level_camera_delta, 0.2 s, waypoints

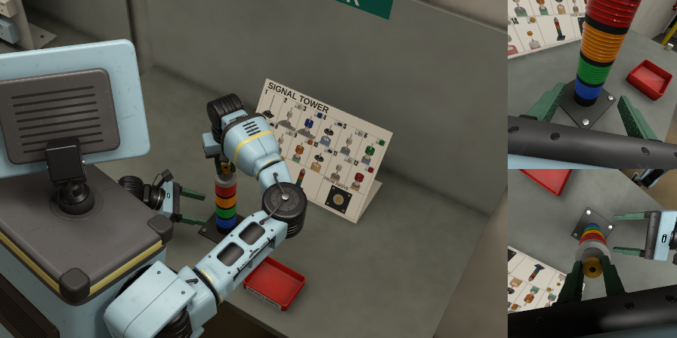R -39 1250 1104, 0 100 0, -97 0 -23, 27. L -110 1418 1096, 91 42 7, 8 -1 -100, 80. Base. Camera 1521, 2 75 66, 100 -3 0

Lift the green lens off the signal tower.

R500480500500501500492 L500499500 B500500500
